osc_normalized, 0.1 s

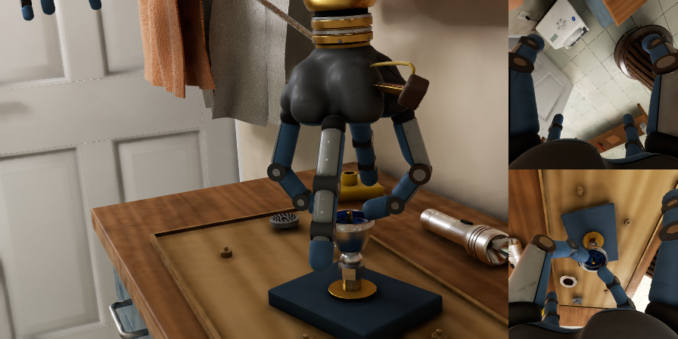R 739 -250 116, 0 0 -100, -87 50 0, 28, tips 0 -24 163, 132 0 168, 0 24 163, -132 0 169. L 382 452 348, 7 -4 -100, 27 -96 5, 195, tips 0 110 179, 110 0 179, 0 -110 179, -110 0 179. Camera 519 -906 355, 18 95 -26, 98 -20 -7

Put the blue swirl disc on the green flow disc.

[0.000, 0.000, 0.000, 0.000, 0.000, 0.000, 0.64, 0.000, -0.012, 0.000, 0.011, 0.000, -0.007, 0.000, 0.012, -0.001, -0.008, 0.000, -0.004, 0.000, 0.000, 0.000, 0.000, 0.000, 0.000, -1.00, 0.000, 0.000, 0.000, 0.000, 0.000, 0.000, 0.000, 0.000, 0.000, 0.000, 0.000, 0.000]
